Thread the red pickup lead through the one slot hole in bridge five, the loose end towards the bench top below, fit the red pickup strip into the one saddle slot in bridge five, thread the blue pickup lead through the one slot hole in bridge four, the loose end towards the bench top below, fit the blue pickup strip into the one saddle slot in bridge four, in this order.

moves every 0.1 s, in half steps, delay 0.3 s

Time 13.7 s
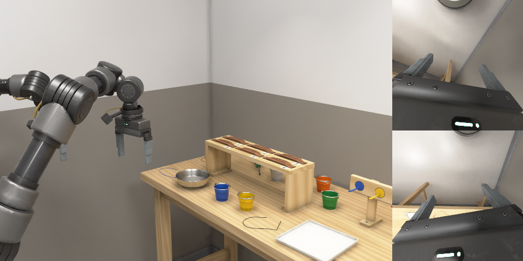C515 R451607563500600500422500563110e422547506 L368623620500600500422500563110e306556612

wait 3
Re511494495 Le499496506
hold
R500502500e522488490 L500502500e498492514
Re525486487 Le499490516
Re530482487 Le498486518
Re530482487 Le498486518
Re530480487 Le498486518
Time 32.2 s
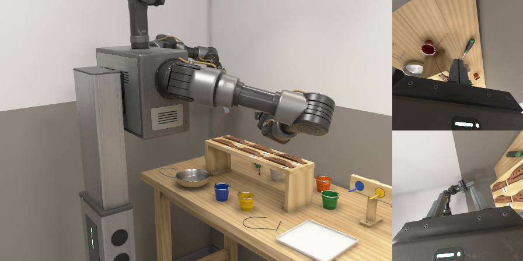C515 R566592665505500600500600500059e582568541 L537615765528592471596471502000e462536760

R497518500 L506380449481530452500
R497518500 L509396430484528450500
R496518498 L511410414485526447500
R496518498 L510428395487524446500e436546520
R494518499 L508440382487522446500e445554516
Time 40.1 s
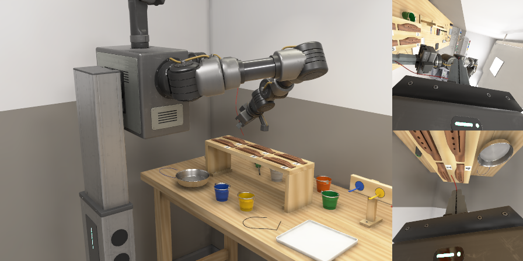C515 R543613678463566566427523436001e586535580 L553563686566516427511401488000e449552766

R510516493469498536500e496520529 L523520506497500500500
R507520495480498524500e495518528 L523524506
R503524498489498515500 L523524506498500497500
R502526499 L523526506
R500528497 L523530506
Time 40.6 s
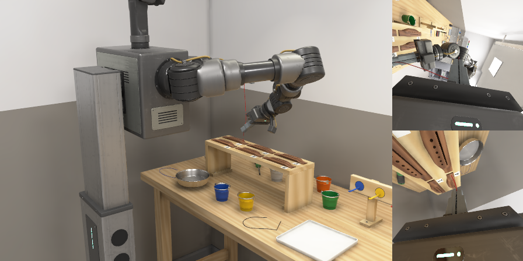C515 R547617676438564545428477435001e586539586 L559567688566515426510401489000e453555764

R499520498500500500500 L518522505
hold
hold
R498498501
hold
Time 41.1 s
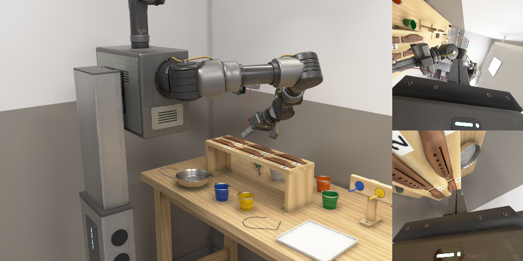C515 R547623676435562543429471435001e586544589 L564573689566513426509401490000e457560762

hold
R503502500 L501502502
R502504503 L502504503
R502506503 L502506503
L501504502
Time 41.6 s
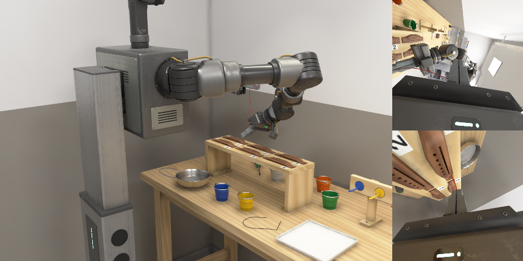C515 R547623676435563543429471435001e586544589 L564573689566513426509401490000e457560762

R500502500
hold
hold
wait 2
L498500501
R500500500
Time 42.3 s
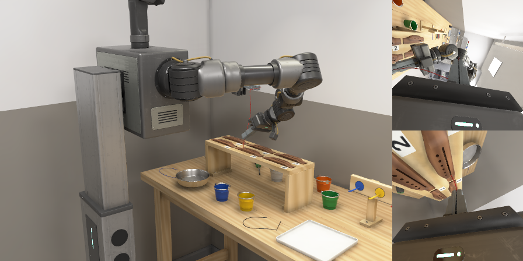C515 R547623677435563543429471435001e585545590 L564574689566513426509401490000e457560762

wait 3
R497502500 L500502500
hold
R497504500 L500504500
R500506500 L499504498
R500508500 L499506498
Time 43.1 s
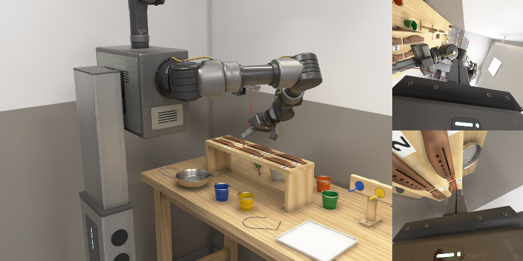C515 R547624677435563543429471435001e585545590 L564575690566513426509401490000e457560762

R500506500 L500508500
R500506500 L500508500
hold
hold
hold
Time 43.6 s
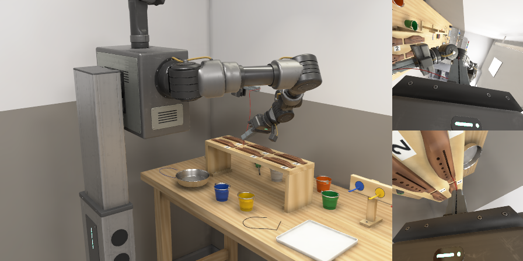C515 R547625677435563543429471435001e585546590 L564576689566513426509401490000e457561762

R502506499501500502500 L495506496498500497500
R502514496504502502500 L490512492497500495500
R500520497504502499500 L485516489494500495500
R499522498507502495500 L481514484493500493500
R496522498509500489500 L478516479490500492500e486528500
R495522496516500484500 L475514478490498490500e484532499
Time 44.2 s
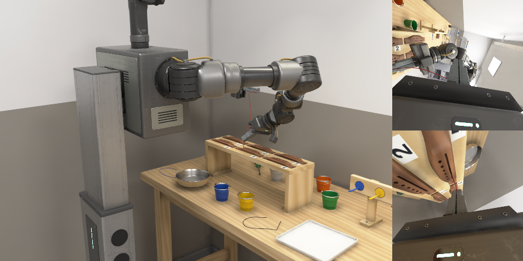C515 R547627677435562544429471435001e585548590 L563577689566511426507401491000e456563762

R494516495525500473500 L477510482491500491500
R495512493529500468500 L482504485493500493500
R498506494522500475500
L497500495
L500502500
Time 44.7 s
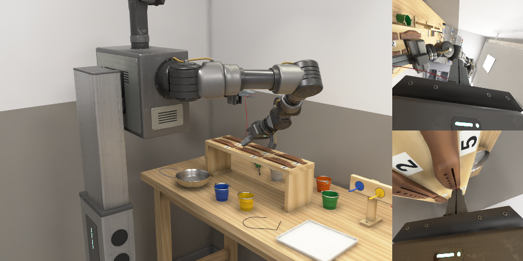C515 R546632676441563551427485433001e586550587 L558581685567502426501400498000e453570762

L500506500
hold
hold
hold
R500500500500500500539
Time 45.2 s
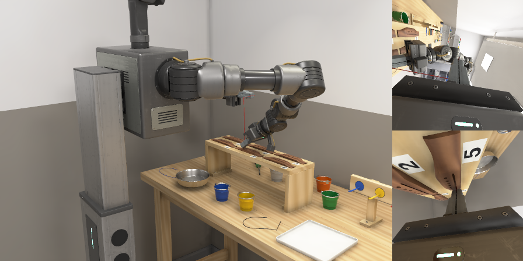C515 R546633675448564557426500433001e587550584 L557581684567500426500400500000e452572761

hold
hold
hold
hold
hold
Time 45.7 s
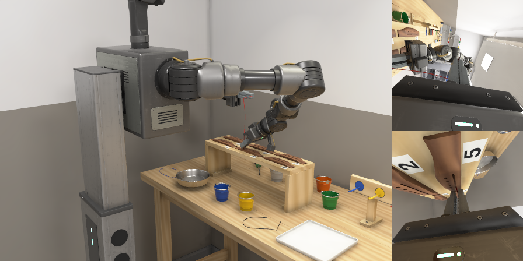C515 R546633675448564557426500433013e587550584 L557582683567500426500400500000e452572761

R498496501
R498480501498500497500
R497460502494500492500
R497446502490502490500
R497446502490502490500
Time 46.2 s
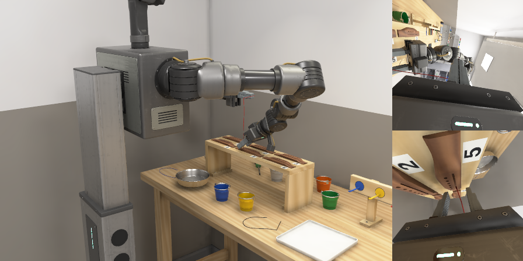C515 R546632675448564556426499433039e587550584 L557582683567500426500400500000e452572761

R498464501
hold
hold
hold
L500500500
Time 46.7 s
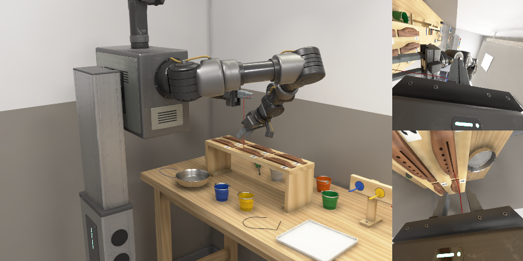C515 R546622676453570553425501433039e586540585 L557582684567499426499400500000e452572761

R497500500500500500460
hold
hold
hold
hold
